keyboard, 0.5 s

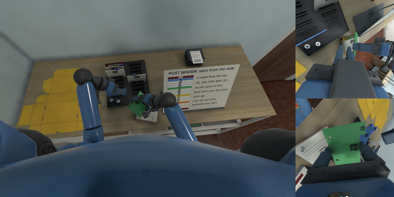R -38 725 288, -57 79 24, -70 -62 37, 89. L -143 660 333, 57 82 10, 75 -47 -46, 15. Base. Head 0 66. Camera 855, 0 91 41, 100 0 0

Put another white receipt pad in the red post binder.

R> d16 f22 w4 k22 e34 l12 x10 L> a29 f35 w143 i7 e30 j20
